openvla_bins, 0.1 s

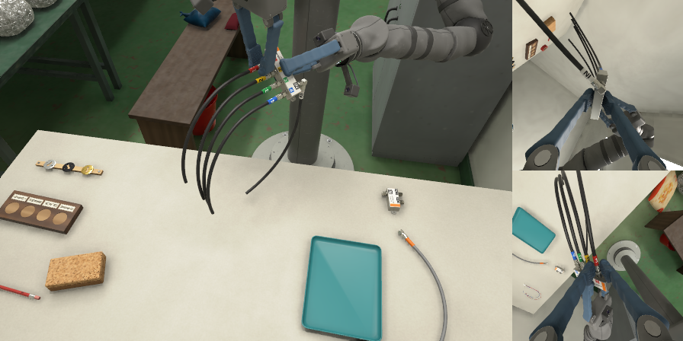R 10 -198 690, 8 58 81, -65 -59 48, 10. L 53 -193 715, -79 40 -47, 44 -16 -88, 16. Camera 753, -4 -62 -78

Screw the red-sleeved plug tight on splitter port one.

128 128 128 128 128 128 43 128 128 128 128 128 128 0
